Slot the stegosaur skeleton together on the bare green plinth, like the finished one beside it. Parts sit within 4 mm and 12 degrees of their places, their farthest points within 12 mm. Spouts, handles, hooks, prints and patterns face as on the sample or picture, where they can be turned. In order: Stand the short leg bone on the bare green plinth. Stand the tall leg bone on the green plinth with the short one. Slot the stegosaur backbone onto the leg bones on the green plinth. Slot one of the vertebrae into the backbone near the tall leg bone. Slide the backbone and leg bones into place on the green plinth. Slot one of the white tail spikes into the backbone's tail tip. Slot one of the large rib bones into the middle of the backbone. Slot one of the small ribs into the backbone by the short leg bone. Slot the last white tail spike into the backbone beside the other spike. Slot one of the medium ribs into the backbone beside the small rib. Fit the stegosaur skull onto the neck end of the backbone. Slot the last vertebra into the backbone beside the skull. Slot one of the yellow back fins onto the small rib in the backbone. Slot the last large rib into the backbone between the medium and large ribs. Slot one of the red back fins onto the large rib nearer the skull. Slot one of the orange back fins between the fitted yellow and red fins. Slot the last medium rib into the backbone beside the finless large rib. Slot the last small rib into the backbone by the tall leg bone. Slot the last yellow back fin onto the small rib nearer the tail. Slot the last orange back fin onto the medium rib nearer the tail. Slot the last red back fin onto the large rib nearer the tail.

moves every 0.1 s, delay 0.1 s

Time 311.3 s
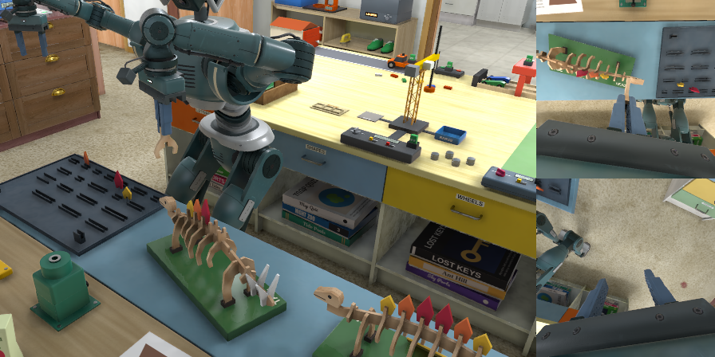C529 R309620667500600499400500505061e349599722 L449611495499600500438499578005e516580522

L536508460500501500500e509512500
L536510460e506510500
L536513460e504508500
L535517461499501499500
L533522463
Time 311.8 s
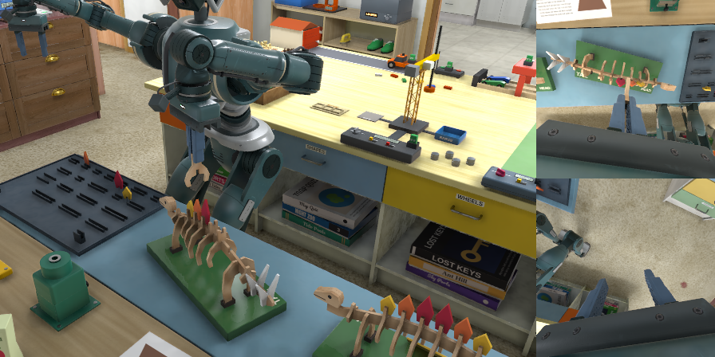C529 R309620668500600499400500505061e349599722 L468616473499600500439499579005e520586522

L531528466499501500500
L525536472
L518541480e502518496
L510540489e505519499
L504535496e505516499
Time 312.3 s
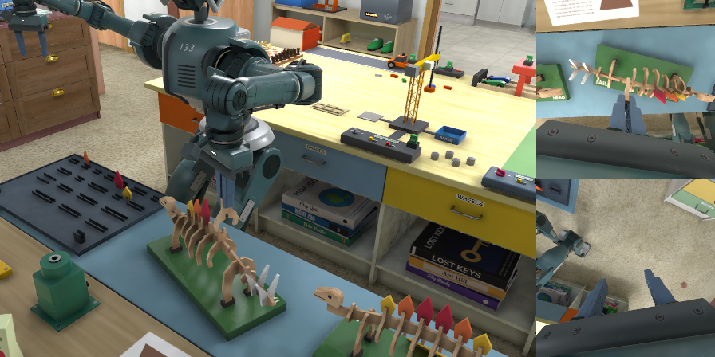C529 R309620667500600499400500505061e349599722 L482630458499600500440500580005e520592521

L500526499e504509501
L499517500
L499508500
hold
hold
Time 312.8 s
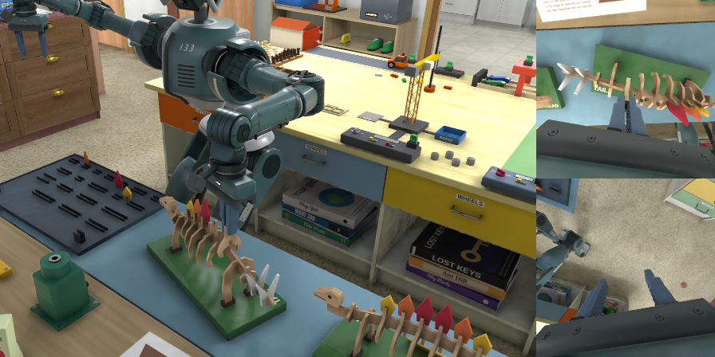C529 R309620667500600499400500505061e349599722 L483645456499600500440500580005e522597521

L500500500
hold
L500502500
L500504501500501500500
L500507501
L500508500
L500509500
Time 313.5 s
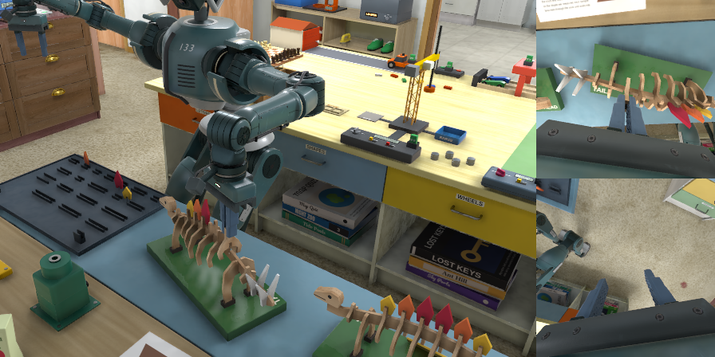C529 R309620667500600499400500505061e349599722 L483646456499600500441500580005e522597521

L500509500
L501511500
L501511500
L501511500
L501511500
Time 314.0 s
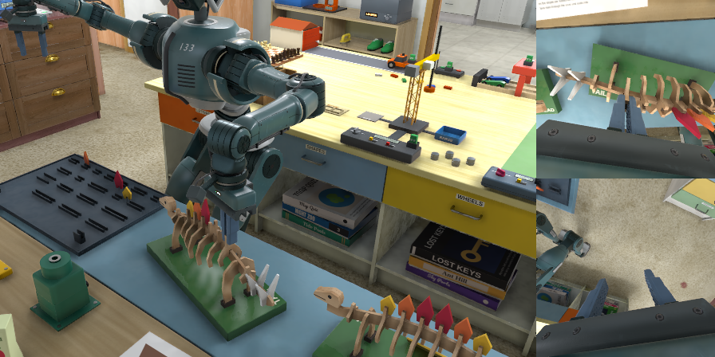C529 R309620668500600499400500505061e349599722 L483651456499600499441500580005e523599521

L501509499
L501507499
L501508499
hold
hold
L502508498
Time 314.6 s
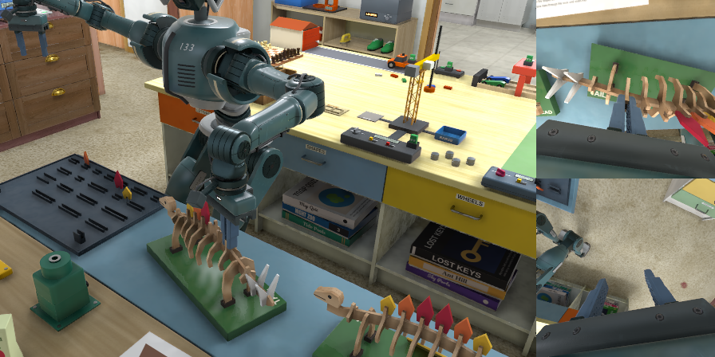C529 R309620668500600499400500505061e349599722 L483653456499600499441500581005e522599521

L503507498
L502504498
L502501498500500499510
L502500498
hold
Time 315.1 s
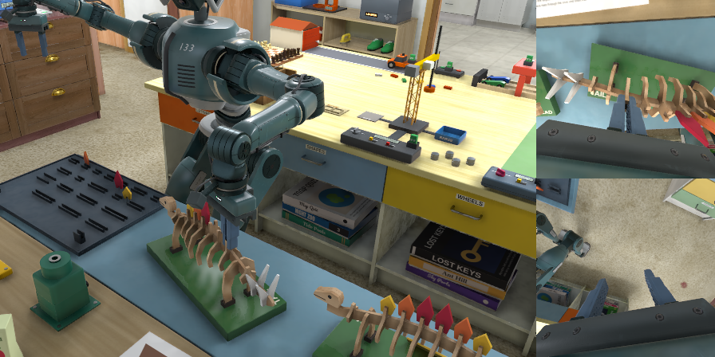C529 R309620668500600499400500505061e349599722 L483653456500600500441500581005e522599520

hold
hold
hold
hold
hold
hold
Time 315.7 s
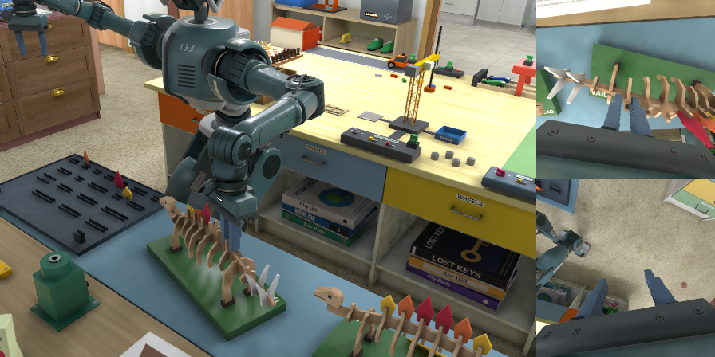C529 R309620667500600499400500505061e349599722 L484653455500600500441500581015e522599520

L500499500
L500497500
L500491500
L500483500
L499471499
L498461501
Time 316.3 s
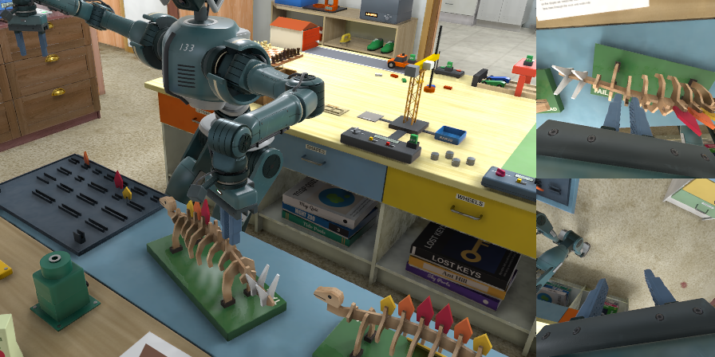C529 R309620667500600499400500505061e349599722 L484649455500600500441500581015e522598520

L492455509500502500500
L485456518500505500500
L475469529500509500500
L468486538500511500500
L465500543500513500500
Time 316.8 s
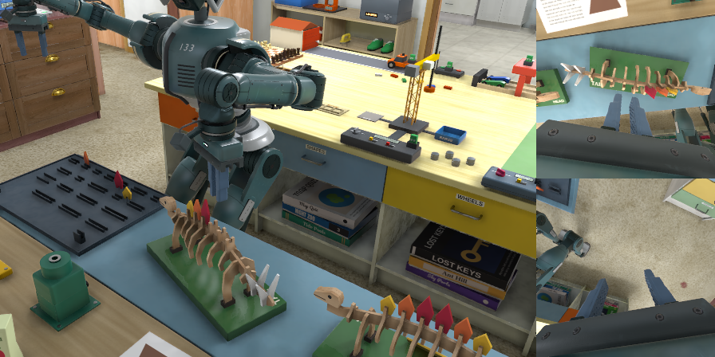C529 R309620668500600499400500505061e349599722 L478629462500600499447501585015e522594521

L464508543501513500500
L464514543501513500500
L464517543501512500500
L464518543501512501500
L464519542501513501500
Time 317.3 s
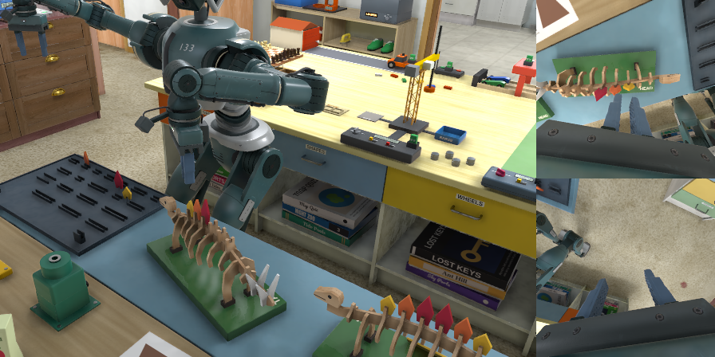C529 R309620667500600499400500505061e349599722 L458633487500600499469501595015e524596522

L464519542501513501500e489493495
L464519543501512500500e485488494
L465519543501512500500
L465519542501513501500
L465519542501513501500
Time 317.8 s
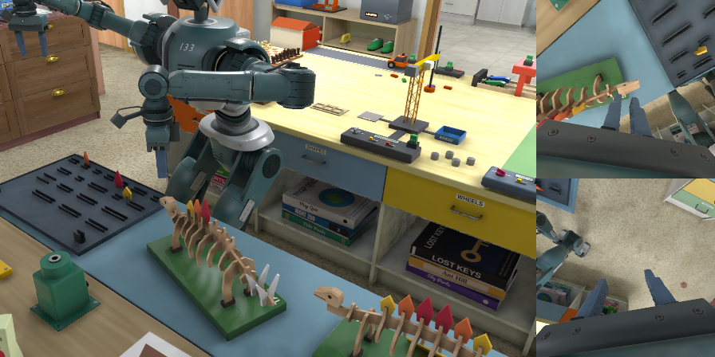C529 R309620668500600499400500505061e349599722 L440643509500600499492501600015e516592519

L465519542500512501500
L465519542500512500500
L465520541501512500500e456489493
L465522540501512501500e453491495
L466523539500512501500e451495497
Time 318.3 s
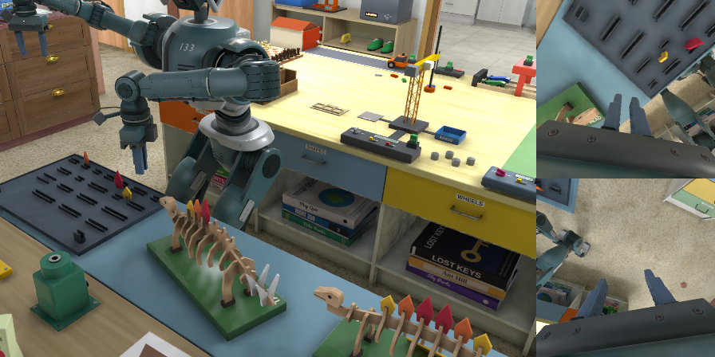C529 R309620667500600499400500505061e349599722 L424652529500600499512501599015e497587514

L469526538500511501500e451501499
L471528535501510500500e453505501
L477529527501508500500
L483528519500506501500
L491523510500504501500
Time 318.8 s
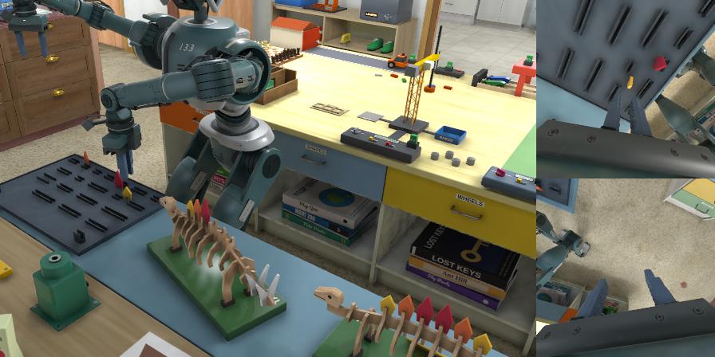C529 R309620668500600499400500505061e349599722 L408668549500600500531500595015e472588515

L496517505
L499509501
hold
hold
hold
L500502500
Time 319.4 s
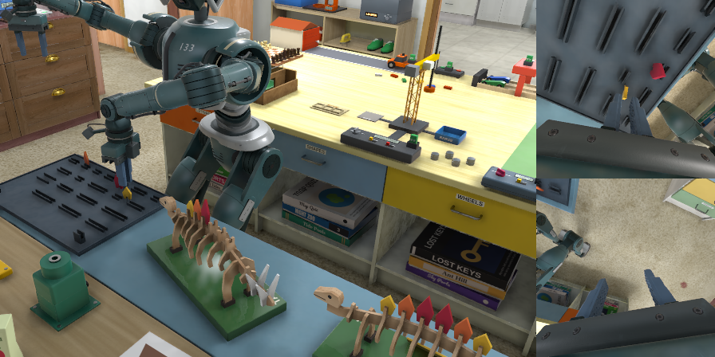C529 R309620667500600499400500505061e349599722 L406674551500600500534500594015e467592515

L500505499
L500509499
L500511500
L500511500
L500510500
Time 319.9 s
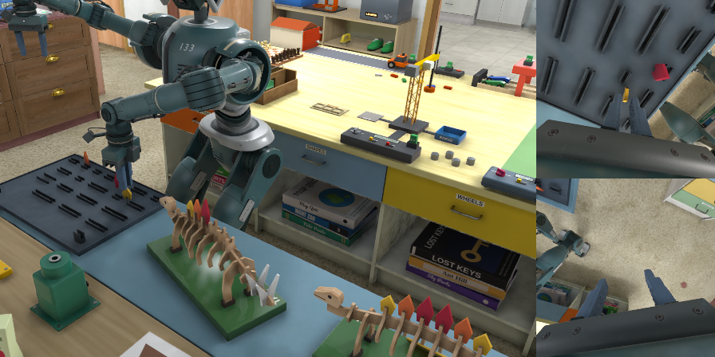C529 R309620667500600499400500505061e349599722 L406676551500600500534500594015e466594515

L500508500
L500505500
L500502500
L500501500
L500500500500500500485
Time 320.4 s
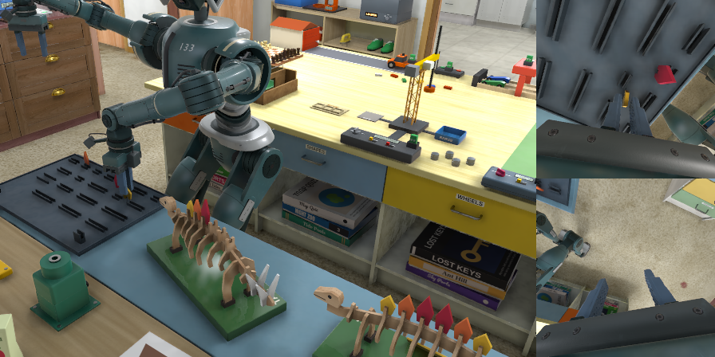C529 R309620667500600499400500505061e349599722 L406680551500600500534500594015e465595515

L500500500
L500500500
hold
hold
hold
L500493500
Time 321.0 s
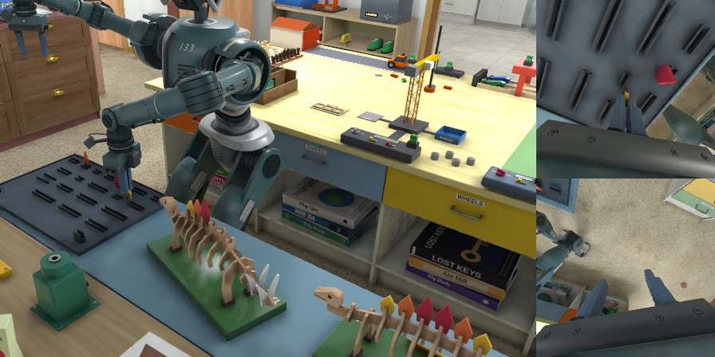C529 R309620667500600499400500505061e349599722 L406680551500600500534500594004e465595515

L501483499
L503471497500501500500e510483501
L506462492500502500500
L513457484500503500500
L521457476500504500500
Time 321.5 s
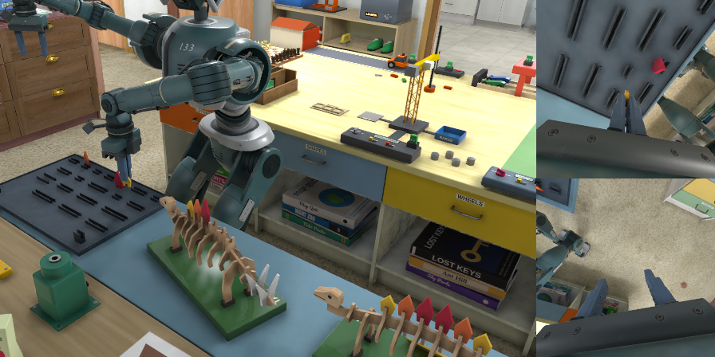C529 R309620668500600499400500505061e349599722 L408667549499600500536500593004e470590515

L526461469500505500500
L529467465500506499500
L532472462500507499500
L533476460499507499500e545503505
L534479459499507499500e542505507
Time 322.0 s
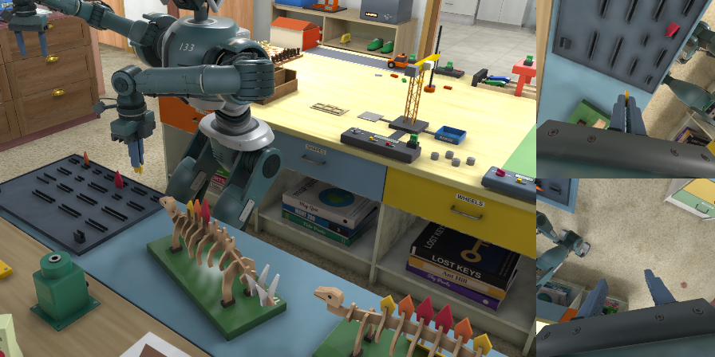C529 R309620667500600499400500505061e349599722 L423649531499600500545500589004e494587514

L534480458500508499500e539508508
L535482458500508500500
L535482458499507500500
L535482458499507499500
L535482457499508499500
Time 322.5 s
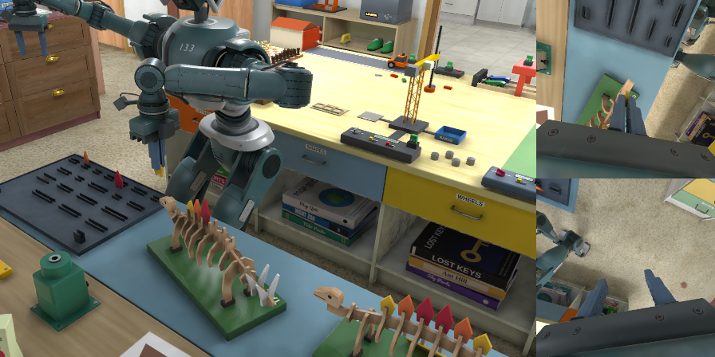C529 R309620667500600499400500505061e349599722 L439639511499600500556501583004e514592518

L534482457500508499500
L534482458500507500500
L535483458499507499500e509499505
L535483457499508499500e505498503
L535483457499508499500e501498501
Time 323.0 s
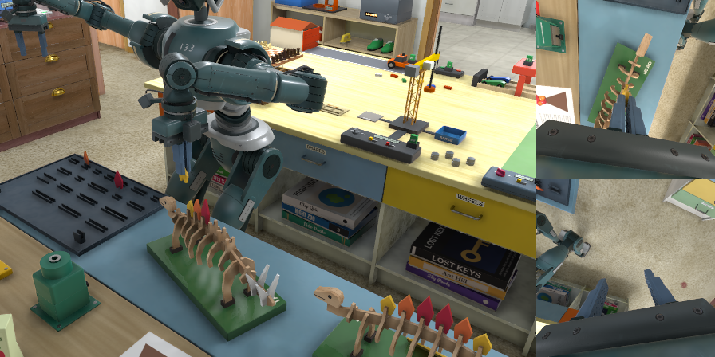C529 R309620667500600499400500505061e349599722 L459629486499600500568500574004e522595521

L535487457499508500500e498497499
L536491456499508500500
L536497456499507499500
L532511460499507499500
L527524466499506499500
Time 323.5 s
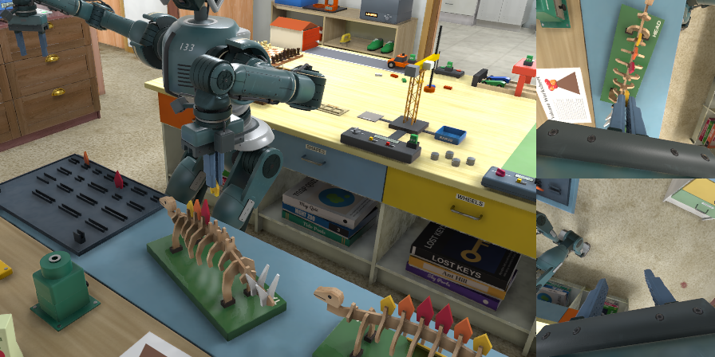C529 R309620667500600499400500505061e349599722 L477624464499600500577501564004e521594521

L517532477499504499500
L508533489
L502527497
L500520499
L499510500
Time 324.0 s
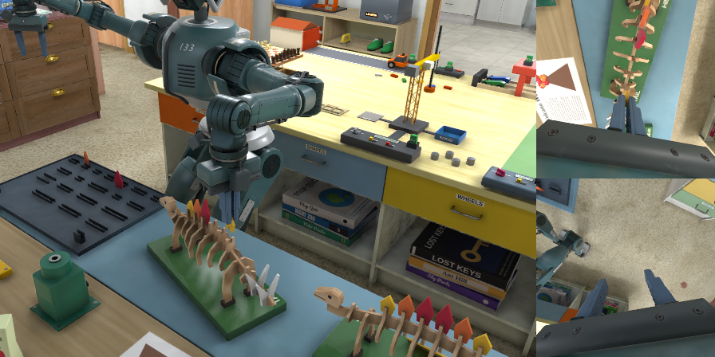C529 R309620667500600499400500505061e349599722 L483639456500600500580500560004e521597520

L499503500
hold
hold
L500502500500501500500
L500504500
L500507500
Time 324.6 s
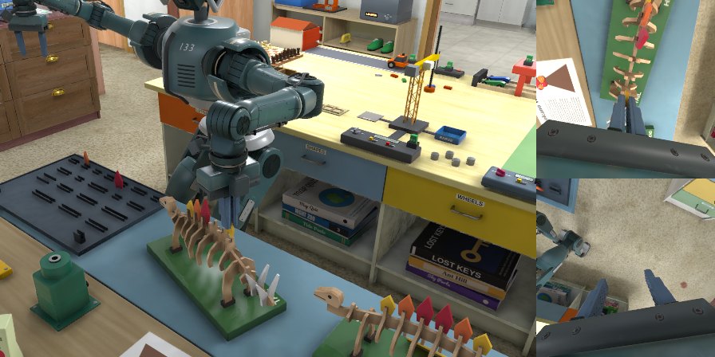C529 R309620667500600499400500505061e349599722 L483641456500600500580501560004e522598520

L500508500
L500509500
L500509500
L500509500
L501510500
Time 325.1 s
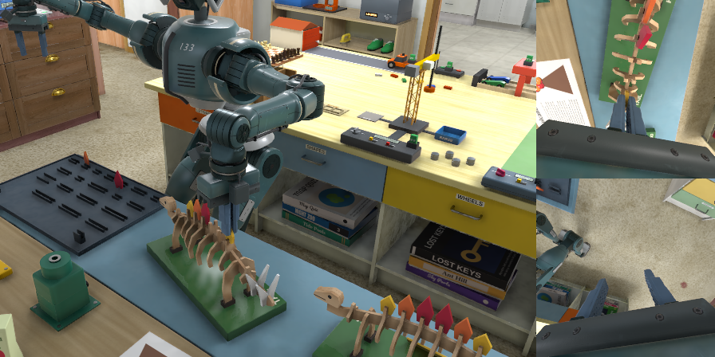C529 R309620668500600499400500505061e349599722 L483645456500600499581501559004e522599520

L501509500
L501511500501500500500
hold
R500500500
hold
hold
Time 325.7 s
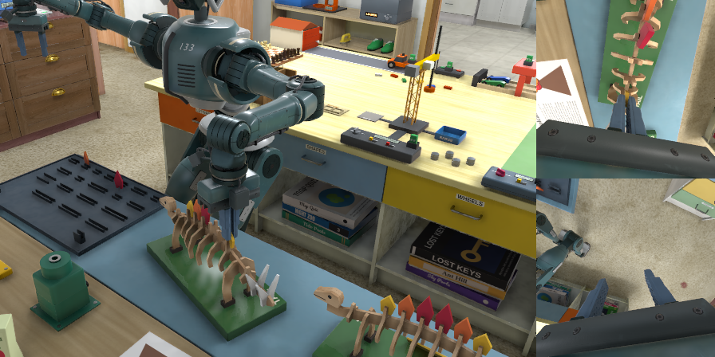C529 R309620668500600499400500505061e349599722 L483648456500600499581501559004e522600520

L500502499
L500501499501500500511
hold
L500501500
hold
hold
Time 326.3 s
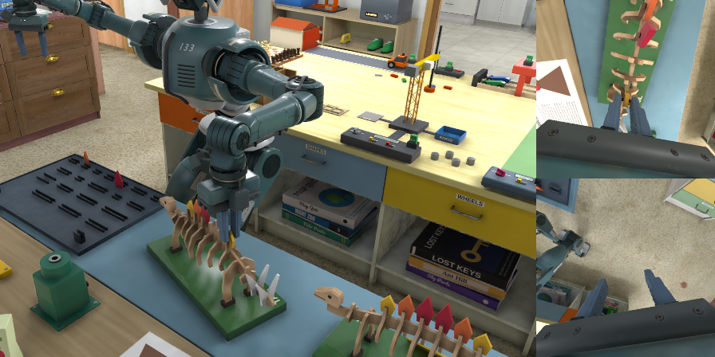C529 R309620668500600499400500505061e349599722 L483648456500600500581500559015e522600520

hold
L500499500
L500496500
L500490500
L500483500
L497472504
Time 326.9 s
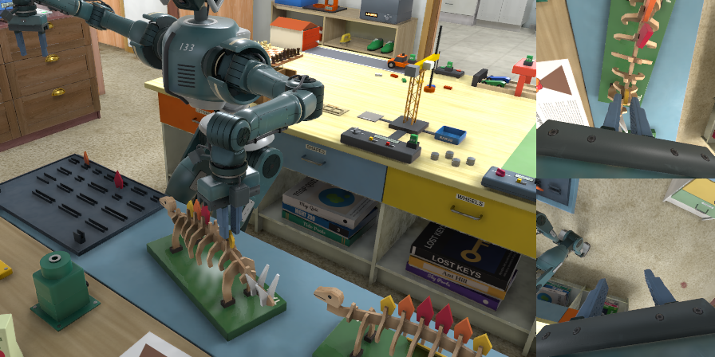C529 R309620667500600499400500505061e349599722 L483645456500600500581500559015e522599520

L492464509
L481466521e502490503
L471475532
L465487540500499500500
L463497543
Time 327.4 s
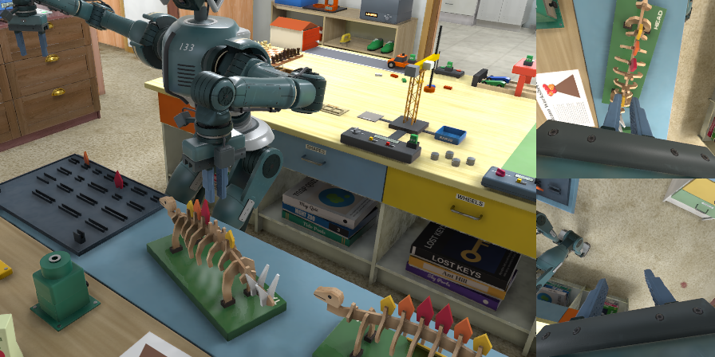C529 R309620668500600499400500505061e349599722 L474630466500600500581500559015e522596521

L463505544
L463510543
L463513543
L463514543e493495497
L463514543e490492496
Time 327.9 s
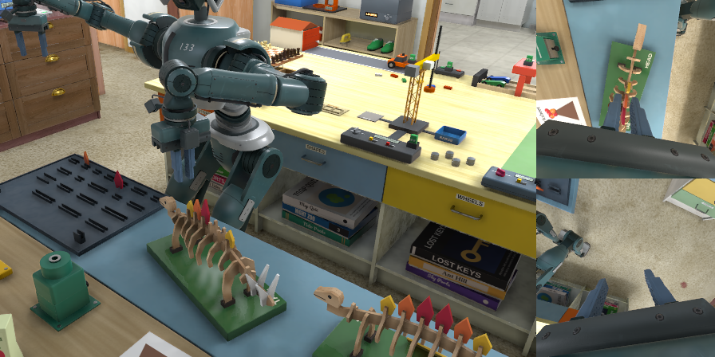C529 R309620668500600499400500505061e349599722 L457633487500600500580500560015e522597521

L463514543501499501500
L463515543
L463515542
L463514543
L463514543e467486492
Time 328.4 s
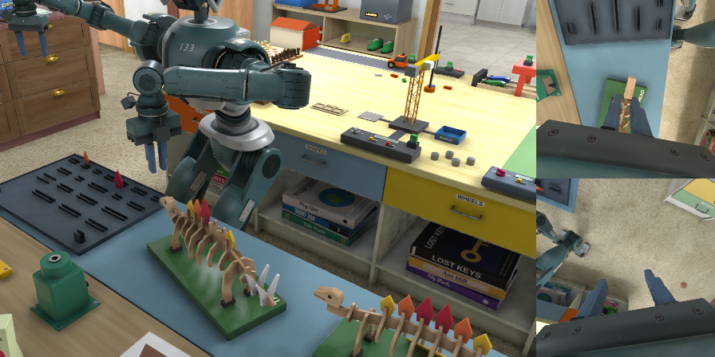C529 R309620668500600499400500505061e349599722 L437641511500600500580500561015e514592518

L463514542e463485493
L463514542e459486494
L463514542500499501500
L463513542
L464514542
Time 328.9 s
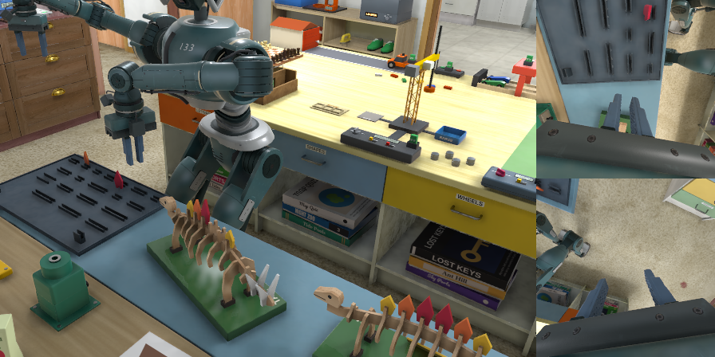C529 R309620667500600499400500505061e349599722 L418648534500600500579501561015e493585514

L464514542501500500500e447493505
L463513542
L463513542
L463513542500499501500
L464514542
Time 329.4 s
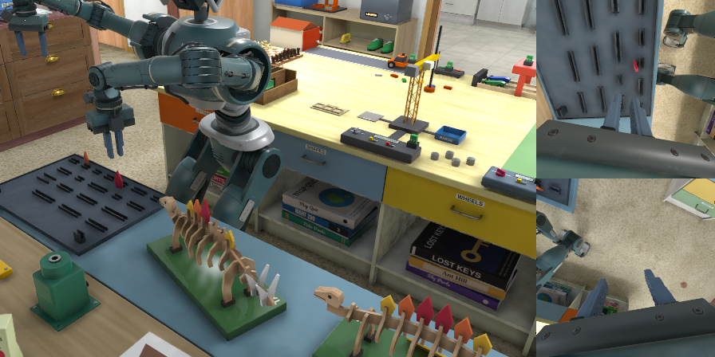C529 R309620668500600499400500505061e349599722 L401655555500600500579500561015e465583518

L464514542e450505522
L463514541e451505527
L463513541e454508529
L464514542e456511532
L465514541e460511534
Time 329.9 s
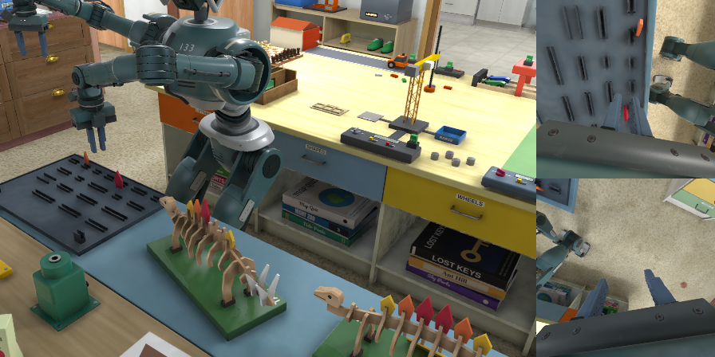C529 R309620668500600499400500505061e349599722 L380663579500600500578500562015e438586531

L466514539
L470513533500499500500
L476512527
L483509519
L489507512
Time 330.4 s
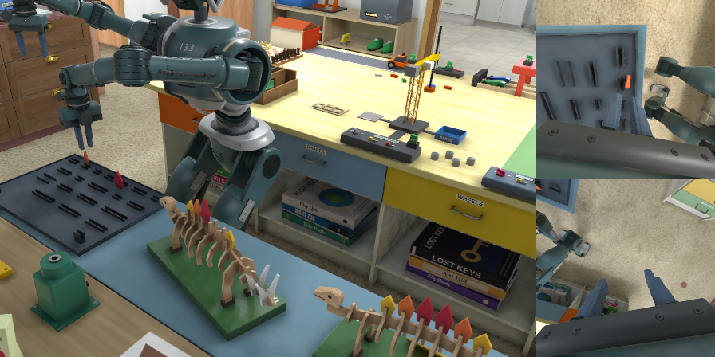C529 R309620668500600499400500505061e349599722 L366669596500600500578500563015e421593549

L494505505
hold
hold
hold
L500502500
L500506501500500501500
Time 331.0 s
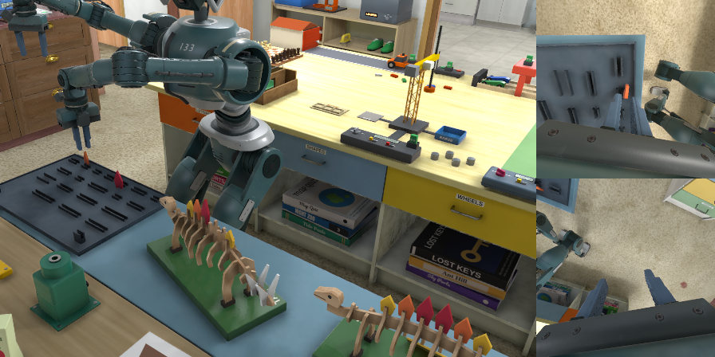C529 R309620668500600499400500505061e349599722 L363672600500600500578500563015e418595552

L500511501
L500514500
L500515500
L501514500
L500510500
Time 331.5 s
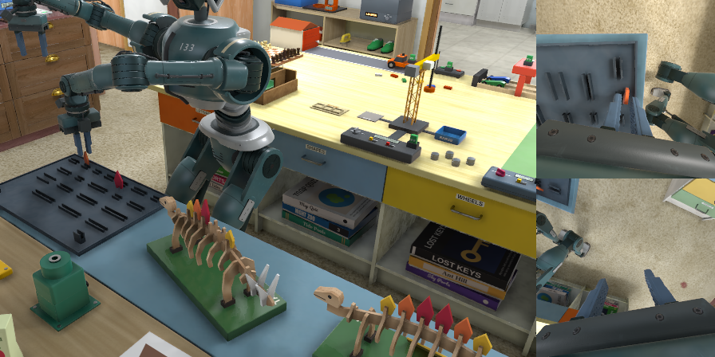C529 R309620668500600499400500505061e349599722 L363677600499600500578501563015e418598553

L500506500
L500503500
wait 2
L500500500500500500485
L500501500
hold
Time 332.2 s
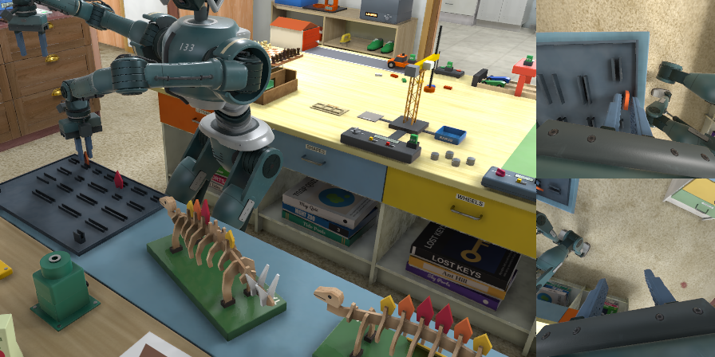C529 R309620668500600499400500505061e349599722 L363680600499600500578501563015e417599553

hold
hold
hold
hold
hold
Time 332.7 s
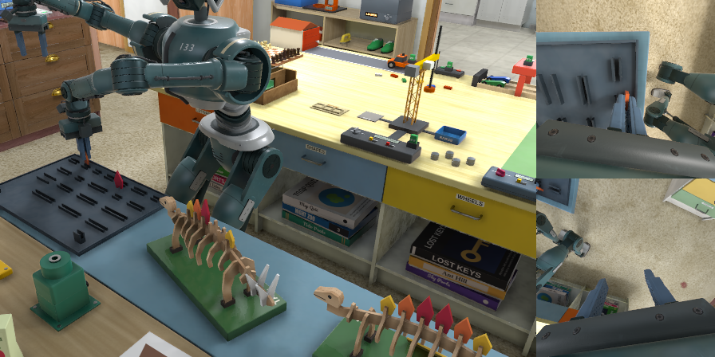C529 R309620668500600499400500505061e349599722 L363680600499600500578501563005e417600553

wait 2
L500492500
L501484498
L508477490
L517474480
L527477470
